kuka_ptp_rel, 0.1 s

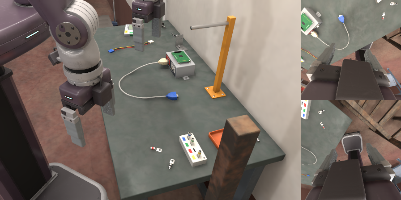R joints -24 24 37 89 0 30 24, 413 -32 216, 0 0 -100, 0 -100 0, 94. L joints 21 18 23 116 0 23 -21, 360 304 255, 0 0 -100, 0 -100 0, 94. Torso joints 842. Camera 703 -313 606, -37 67 -64, 88 48 0

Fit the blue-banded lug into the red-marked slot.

R: PTP_REL {A1 0.06, A2 0.00, A3 0.27, A4 -0.14, A5 0.00, A6 -0.13, A7 -0.06}
L: PTP_REL {A1 0.00, A2 -0.92, A3 -0.48, A4 0.13, A5 -0.01, A6 1.27, A7 0.01}
SET_torso({t1 -7.1})
